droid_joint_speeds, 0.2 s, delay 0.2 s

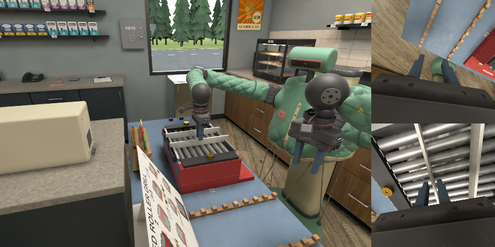R joints 106 18 -93 95 -75 90 -103, 739 104 180, 0 0 -100, -1 -100 0, 20. L joints 114 81 -86 113 105 -113 -130, 582 536 281, 0 0 -100, 24 -97 0, 42. Torso joints 488. Base. Camera 1038 898 613, -26 -88 -40, -96 28 0

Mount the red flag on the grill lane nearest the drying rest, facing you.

[0.08, 0.01, -0.10, -0.28, 0.06, 0.00, 0.50, 0.73, 0.00, 0.00, 0.00, 0.00, 0.00, -0.01, 0.00, 0.62, -0.004, 0.000, 0.000, 0.00]
